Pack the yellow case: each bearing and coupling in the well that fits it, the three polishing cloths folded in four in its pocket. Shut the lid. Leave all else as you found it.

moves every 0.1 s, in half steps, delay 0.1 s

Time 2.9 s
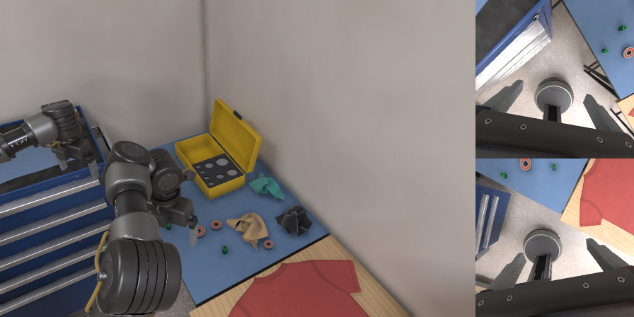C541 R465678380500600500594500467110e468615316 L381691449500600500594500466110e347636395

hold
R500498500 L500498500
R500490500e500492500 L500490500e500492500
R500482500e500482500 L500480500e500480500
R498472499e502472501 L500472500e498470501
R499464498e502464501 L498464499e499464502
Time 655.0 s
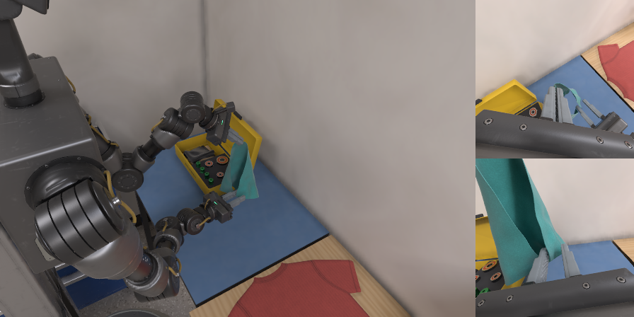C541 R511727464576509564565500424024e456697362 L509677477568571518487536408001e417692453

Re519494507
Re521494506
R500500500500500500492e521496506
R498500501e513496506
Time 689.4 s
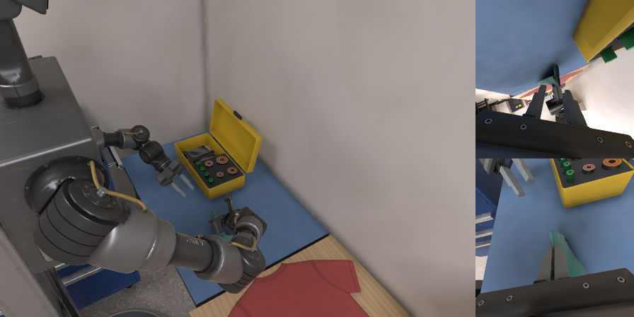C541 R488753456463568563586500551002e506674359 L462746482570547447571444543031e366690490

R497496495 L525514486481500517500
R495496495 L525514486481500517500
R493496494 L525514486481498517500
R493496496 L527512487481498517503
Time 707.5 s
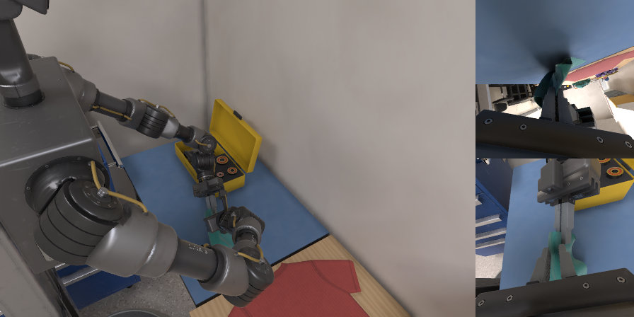C541 R484745452462568563586500551016e510673351 L486749458523550417589454497002e432668491

hold
R502498499
R507486489
R512470478500500500504
R517456469
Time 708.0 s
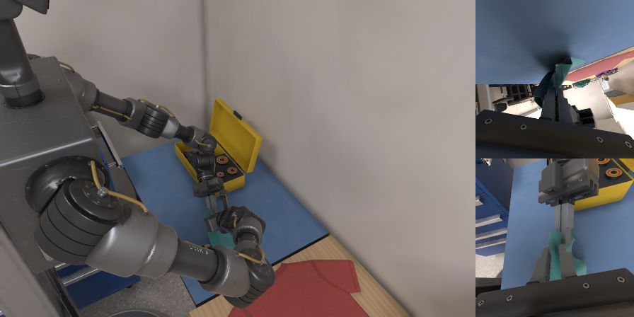C541 R485742450463568563586500551016e512672348 L486749458523550417588454497002e432668491

R517454467
R512468478
hold
hold
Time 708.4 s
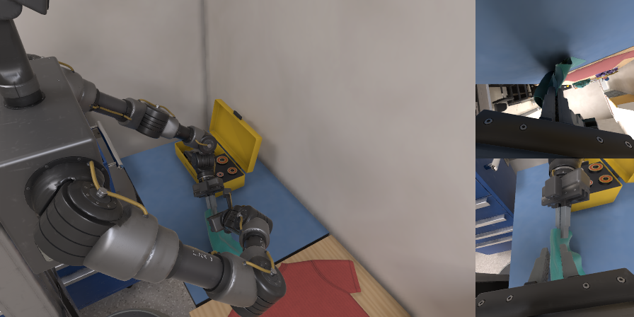C541 R488736445463568563586500551020e515669343 L486749457523550417589454497002e432668491

hold
hold
hold
R517498469499502498500 L499500502507504491500
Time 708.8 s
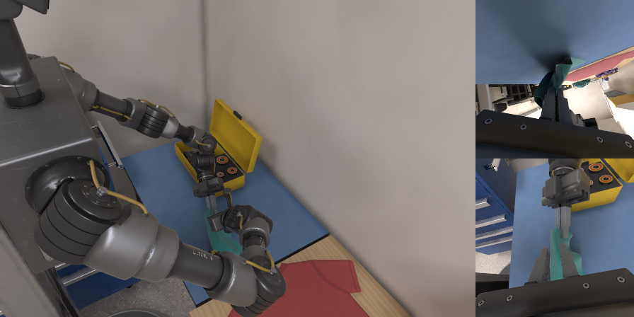C541 R488736446462568563586500551020e515669343 L486749458523550417588454497002e432668491

R534496439498504493503 L499500504511510482500
R541494420498506491500 L498500506515512477500
R539494418498506493500 L500498506517512476500
R541496418496506493500 L500498508518510474500
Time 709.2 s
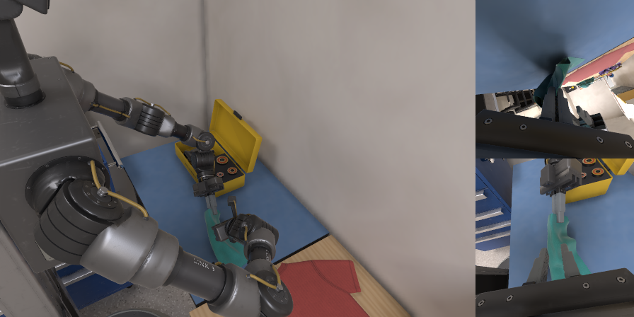C541 R494735434468570563587497549023e517667333 L486749458524554419582444487002e428669495

R543496419496506493500 L501498511516510473500
R543494420498506491500e508470425 L500500508515510475500
R543494420498506491503 L502498507515512475500
R543496419498506493500 L500500506517512476500
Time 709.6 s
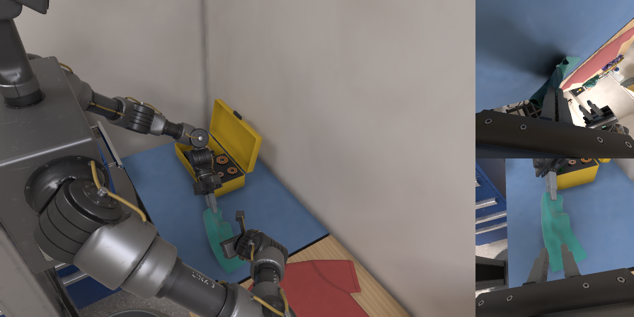C541 R503734417475574563589492545026e519662317 L486749460528559424569433474002e418671500

R543496419498506493500 L502498507517510476500
R544496417496506493500 L500500508517510476500
R541494420496506493500 L500498506515512475500
R540494422496506491500 L500498508515512475500
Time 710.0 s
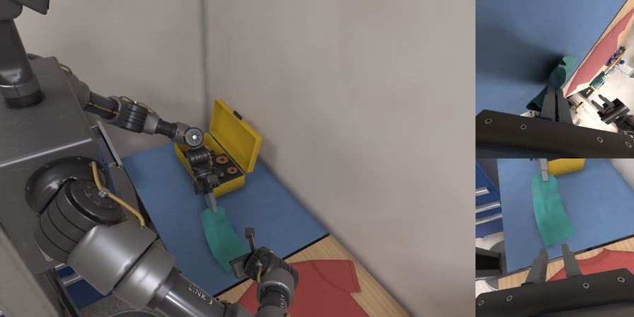C541 R513733398482576562591488541026e518654299 L486749462533563429553426459002e411673504

R540496424498506491503 L502498507515510477500
R535496433498504493500 L500500506514508479500
R531496442497504495504 L501498504512508480500
R525496455499504496500 L501498504508506486500
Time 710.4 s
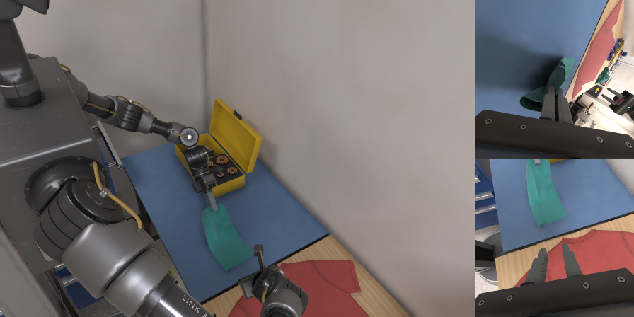C541 R520732386488578561591484538030e516650290 L487749463538564433539423449002e407673505

R518498465 L501500504507504489500
R510500480499502498500
hold
R500500500
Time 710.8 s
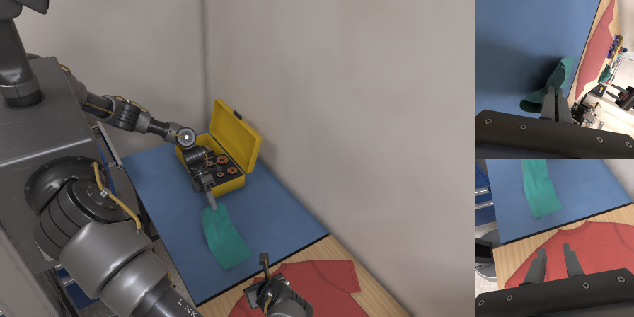C541 R523732380491579561592483536030e515646285 L487749463540564435534423445002e405674506

hold
L500500500501502498500
hold
L500498500500500500500
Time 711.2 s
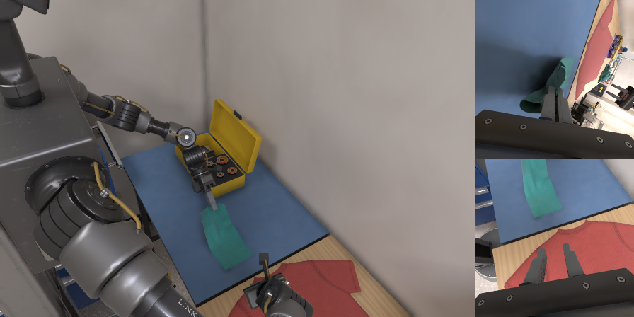C541 R523732380491579561592483536030e515646285 L487749463540564434533423445002e405674506

hold
L495502509502500501500
L490504522505500504500
L484506537509500505500
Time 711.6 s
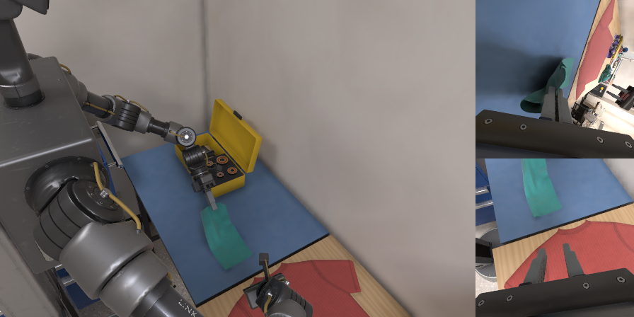C541 R523732380491579561592483536030e515646285 L486749465539565435534424444002e404673507

L481508545511500507500
L480508544511500507500
L483506541511500507500
L485506533509502505500
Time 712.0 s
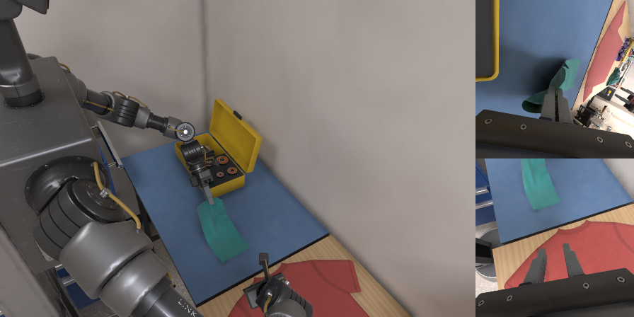C541 R523732380491579561592483536030e515646285 L482750474536572440537430439002e403670510

L489504526507502504500
L494500513507500504500
L500494500512500508500
L504488487518500511500e509488507
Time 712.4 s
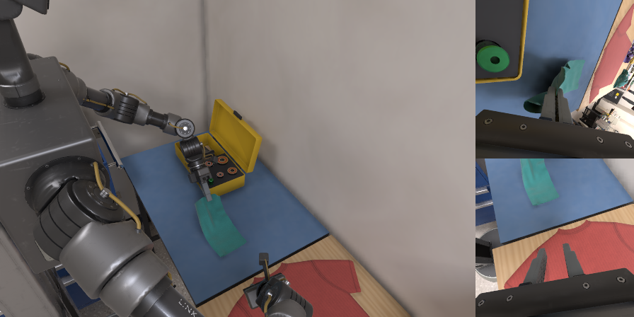C541 R523732380491579561592483536030e515646285 L481750477533576445539436435002e403669512

L506484479522500512500e517486507
L506482477523500513500
L507482475523500515500
L509482475523500515500
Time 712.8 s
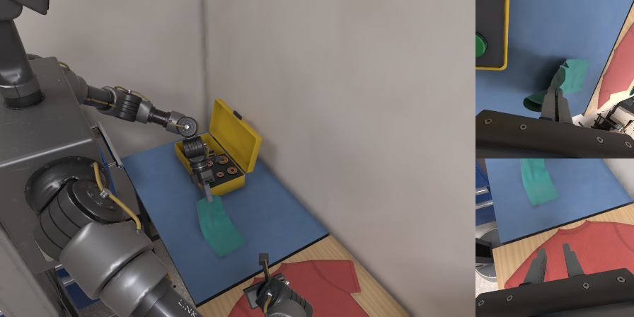C541 R523732380491579561592483536030e515647285 L482747473527586456544448427002e405667513

L506486477523500515500
L506486477525500515500
L506488477525500515500
L507488475523502515500
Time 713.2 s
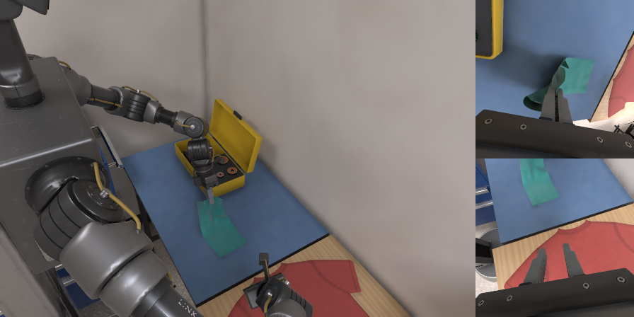C541 R523732380491579561592483536030e515646285 L483744468518594471549466420002e414665510

L507490475523502515500
L506492477522500512500
L505490481520500512500e555482467
L502492484516500509500e549478474
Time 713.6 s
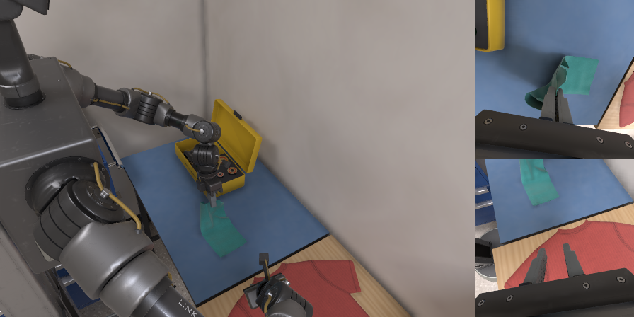C541 R523732380491579561592483536030e515646285 L485742463508599487551485415002e428662502

L503492488514500508500e541478480
L502496492509500505500e529486485
hold
hold
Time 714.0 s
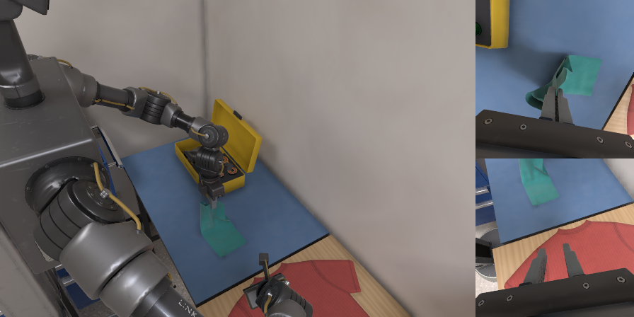C541 R523732380491579561592483536030e515647285 L485741462504600494551493414002e434659499

hold
L497502489498494499500
L494502478495486496500e495504503
L491504466493480496500e492502506
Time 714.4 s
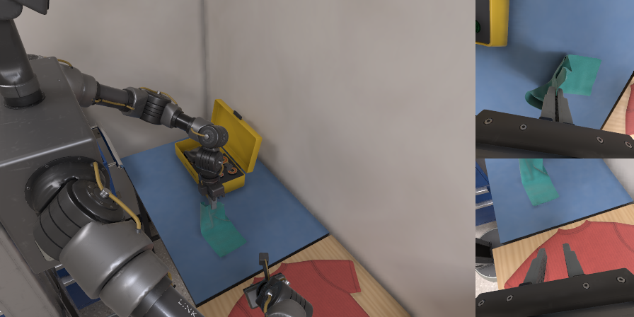C541 R523732380491579561592483536030e515646285 L485742460505600493554492416002e434659499

L489504464491478493500e486508505
L490506462491478493500
L492506462491478493500
L496508464491478493500
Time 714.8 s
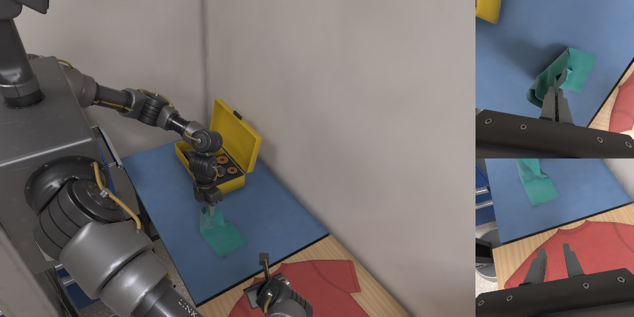C541 R523732380491579561592483536030e515646285 L483743452511599488567484427002e431662499

L499508465492478492500e478532488
L500508469494480492500e481532486
L499508473495484495500
L500504477495488495500
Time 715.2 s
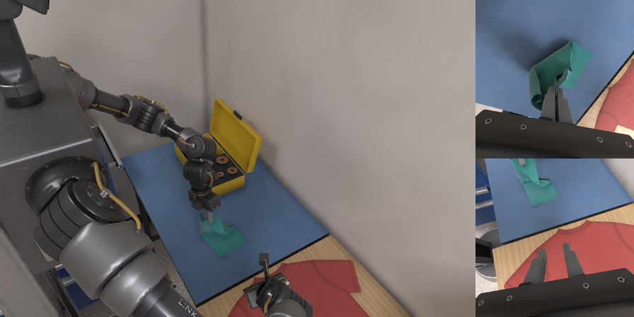C541 R523732380491579561592483536030e515647285 L483744445518597486575478438002e427668497

L500504484497490497500
L500502492
hold
hold
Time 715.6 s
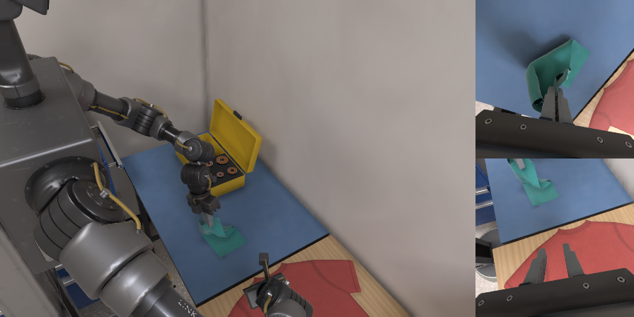C541 R523732380491579561592483536030e515647285 L483745443519597486577476441002e426669496

hold
L505500504501504502500
L512500508505508505500
L520500512507510506500
L523500513508512508500
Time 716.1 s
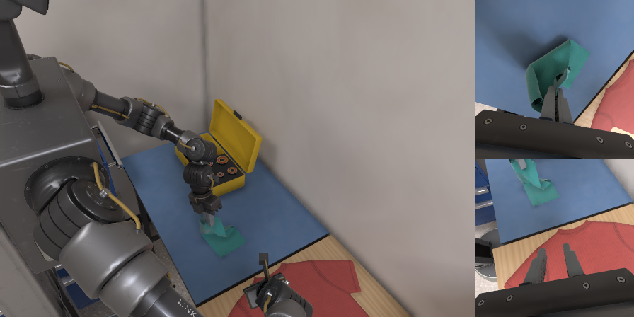C541 R523732380491579561592483536030e515647285 L485745444516598487575479437002e430668494

L523500513508512508500
L522498512508512508500
L518498511508510508500
L514498510507508506500
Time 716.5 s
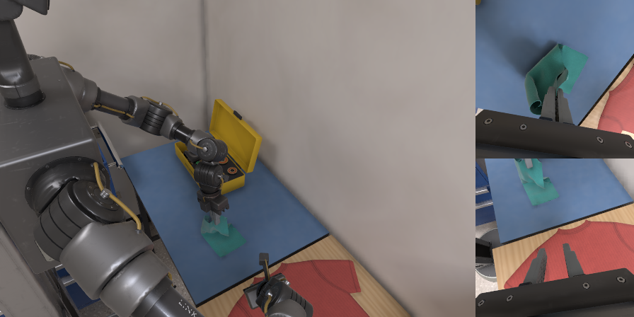C541 R523732380491579561592483536030e515647285 L490745447509599491571487431002e437664490

L511500507505508505500
L509500507503506503500
hold
hold
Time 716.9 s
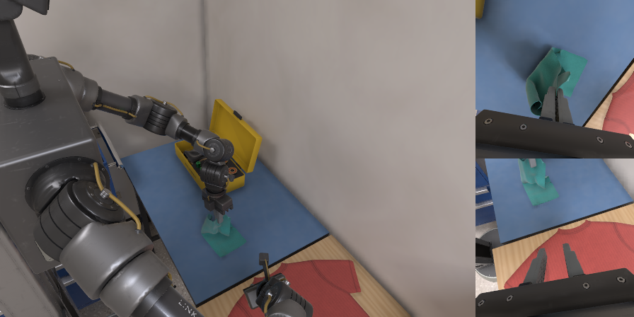C541 R523732380491579561592483536030e515647285 L492745448507600493568491427002e440662488

hold
L504496509
L509492519500496500500
L513490527500494500500
L513490527498494499500
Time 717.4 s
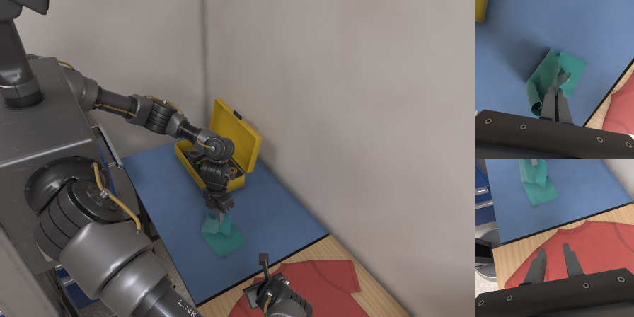C541 R523732380491579561592483536030e515647285 L493744450507600494569491429002e440661489

L512488524498494499500
L510488524
L507492519501496498500
L506494514
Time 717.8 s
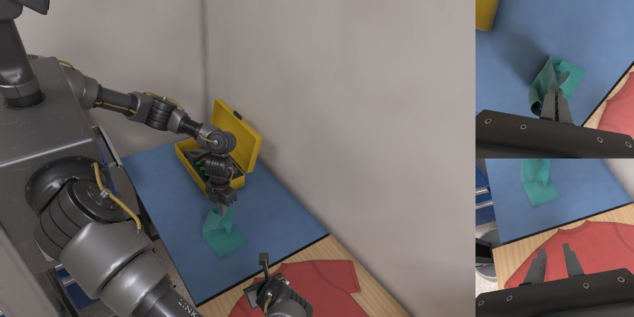C541 R523732380491579561592483536030e515647285 L495742455507599493572490431002e440659492

L502496507500498500500
L501498502
hold
hold
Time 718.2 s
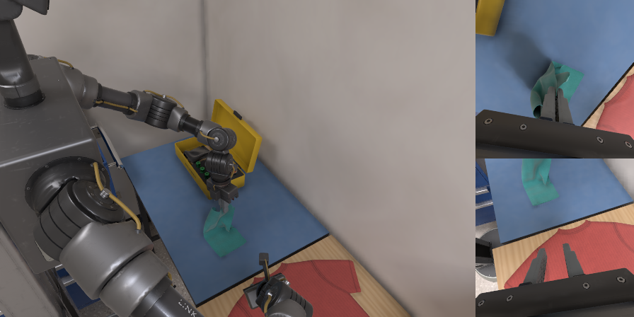C541 R523732380491579561592483536030e515647285 L496741457508599493573489432002e440659492

hold
hold
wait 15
L499492504499502498500
L498486508497504497500
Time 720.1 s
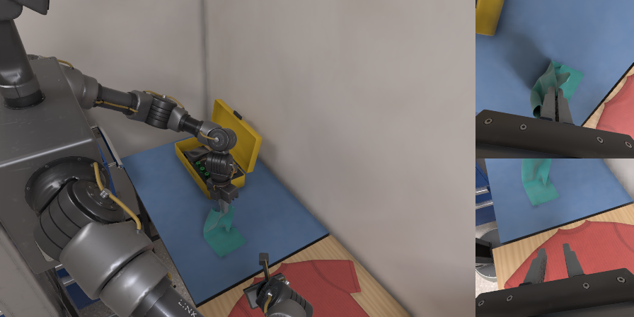C541 R523732380491579561592483536030e515647285 L496741457508599493573489432002e440659492

L497480512495506496500
L497480512495506496500
L497482512497506497500
L497484510497504497500
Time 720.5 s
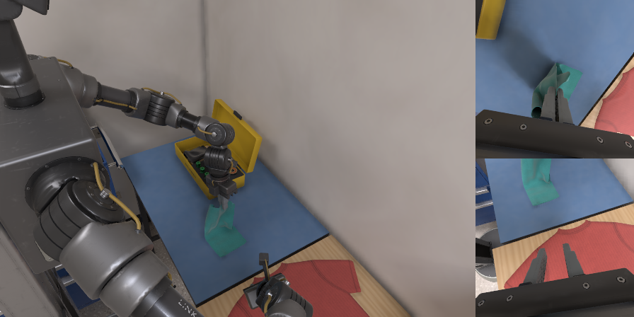C541 R523732380491579561592483536030e515647285 L495738458510599490570486430002e438658496

L498486508497504497500
L498488506
L499494502499502498500
hold
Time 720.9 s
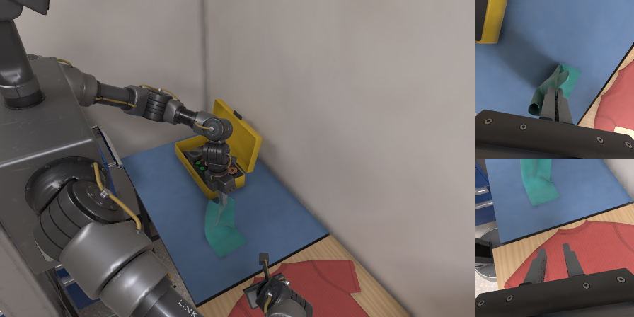C541 R523732380491579561592483536030e515647285 L495735460512599487567483428002e436657499

L500500500
hold
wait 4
L493508509
L487516515
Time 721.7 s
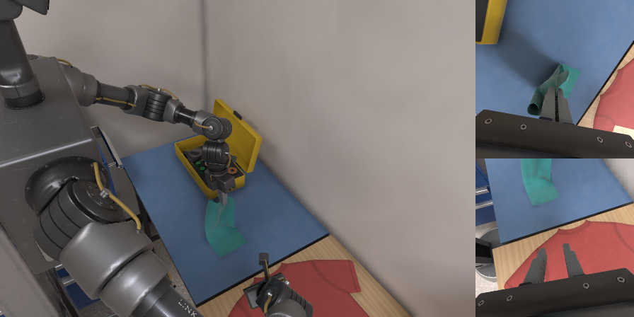C541 R523732380491579561592483536030e515647285 L495735460512598487567482428002e435657500

L485526519
L486530513501500502500
L497530497505500505500
L508526479509500507500
